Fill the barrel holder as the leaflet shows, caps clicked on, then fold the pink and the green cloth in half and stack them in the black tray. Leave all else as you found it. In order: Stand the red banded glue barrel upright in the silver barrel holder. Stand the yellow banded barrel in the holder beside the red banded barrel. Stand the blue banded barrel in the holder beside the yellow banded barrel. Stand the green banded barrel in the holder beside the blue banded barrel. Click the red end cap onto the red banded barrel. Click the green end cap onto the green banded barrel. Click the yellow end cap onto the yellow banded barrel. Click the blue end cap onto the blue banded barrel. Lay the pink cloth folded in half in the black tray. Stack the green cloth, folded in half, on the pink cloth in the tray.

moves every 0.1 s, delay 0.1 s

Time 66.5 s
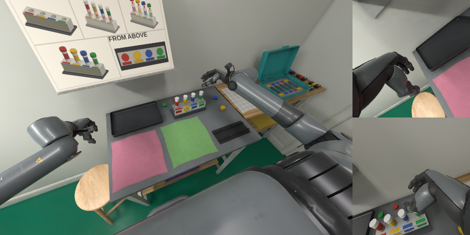C551 R537601396425565512516501599042t517518623i526576625m506576624r487540566e608581284 L401623320500600500538500408048t517485624i526421625m506421624r487460567e373570214 E478551

R472495491497499482500
R468510502497499482500
R466522512497499483500
R467530519498499485500
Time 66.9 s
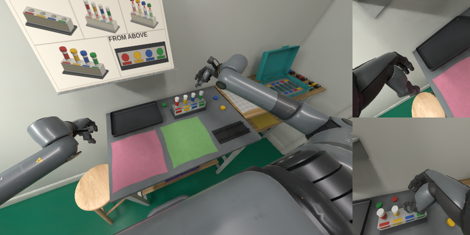C551 R525600391446584508516501599042t517518623i526576625m506576625r487540566e605575293 L401623321500600500538500408048t517485624i526421625m506421624r487460567e373570215 E478551

R468535522498499487500
R468537523499500488500
R468537523499500488500
R468538523499499487500
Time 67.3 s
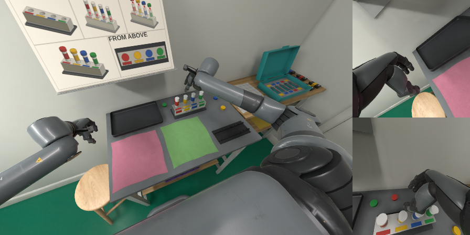C551 R512614400464593505516501599042t517518623i526576625m506576625r487540566e589581308 L401623320500600500538500408048t517485624i526421625m506421624r487460567e373570214 E478551

R470538522499499488500
R473538519499500490500
R481534514499500493500
R491527507500500496500
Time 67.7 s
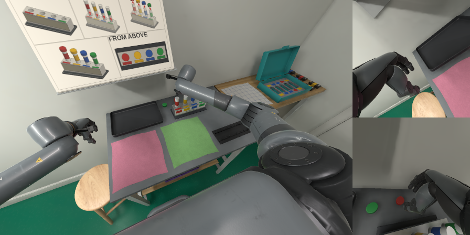C551 R500631409481598502515501599042t517518623i526576625m506576624r487540566e568586317 L401623320500600500538500408048t517485624i526421625m506421624r487460567e373570214 E478551

R498518502
R500511500
R500506500
R500504500
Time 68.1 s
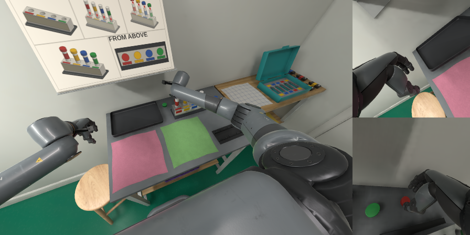C551 R497639411485599502515501599042t517518623i526576625m506576624r487540566e562588318 L401623320500600500538500408048t517485624i526421625m506421624r487460567e373570214 E478551

hold
hold
hold
R502510499e501500500
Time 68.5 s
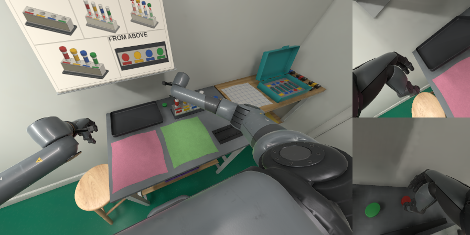C551 R497640411485599502515500599042t517518623i526576625m506576624r487540566e562589318 L401623320500600500538500408048t517485624i526421625m506421624r487460567e373570214 E478551

R503519498501500499500t500503500i500496499m500497500
R502521498t500505500i499494499m500495500
R501517499m500495500
R501510499t500504500i500496500m500495500
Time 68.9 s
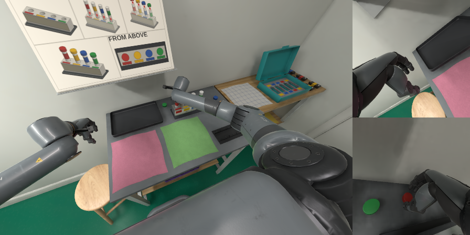C551 R498647411486599503516500599037t517520623i526573624m506574625r487540566e561590317 L401623320500600500538500408048t517485624i526421625m506421624r487460567e373570214 E478551

Rt500504500i500497500m500495500
R500501500i500497500m500495500
Rt500504500i500496500m500495500
Rt500499500i500501500m500495500
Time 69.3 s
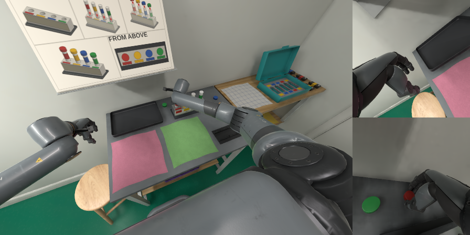C551 R498649411486599503516499599028t517524624i526569624m506568625r487540566e561591317 L401623320500600500538500408048t517485624i526421625m506421624r487460567e373570214 E478551

Rt500501500i500501500m500499500
R500502499t501513497i500495499m500495498r500500499
Rt502525492i499488497m500489495r500500497
R500500499t503532488i499484495m500485493
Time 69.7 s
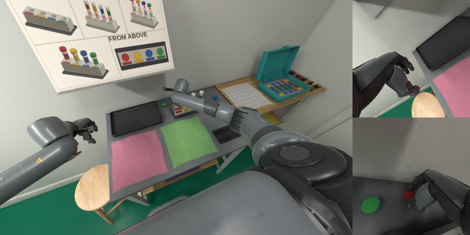C551 R498649411486599503516499599025t517526623i525568624m506567625r487540566e561591317 L401623320500600500538500408048t517485624i526421625m506421624r487460567e373570214 E478551

R500489499t503530489m500485494r500500497
R501476500t503526491i499485496r500500497
R505464498501497499500t503520494i499488497m500489496
R509459494503493498500i499489497r500500497
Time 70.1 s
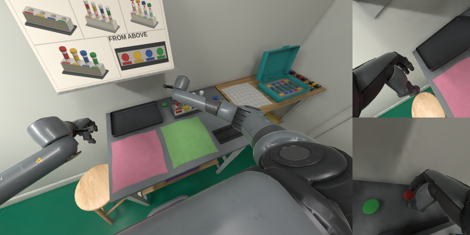C551 R499642410486599503515499599023t516527623i525567624m506566624r487540562e562590317 L401623320500600500538500408048t517485624i526421625m506421624r487460567e373570214 E478551

R513455492504490498500t503523493i499488497m500489496e531482499
R515454490505488497500t503526491i499486496m500487495r500501497e534478497
R514455484506486496500t504529489i499485495m500486494
R510461477506484496500t504530488i499484495m500485494r500501498
